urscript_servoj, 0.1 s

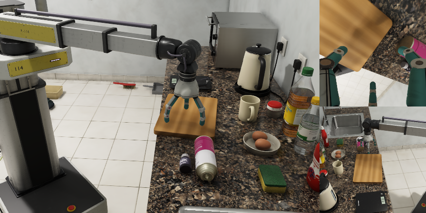R joints -24 182 182 0 -90 73, 784 325 103, -1 0 -100, 65 -76 0, 130, tips 0 -73 147, 63 37 147, -63 37 147. Torso joints 779. Camera 1452 -389 665, -66 58 -47, 66 75 1
servoj([-0.4159, 0.182, 0.182, 0.0032, -1.5773, 1.2762])
rq_move(23)
set_thumb([0.000, -0.073, 0.147])
set_index([0.063, 0.037, 0.147])
set_middle([-0.063, 0.037, 0.147])
set_torso([0.779])

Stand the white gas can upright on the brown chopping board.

servoj([-0.3722, 0.199, 0.199, 0.0054, -1.5759, 1.6515])
rq_move(21)
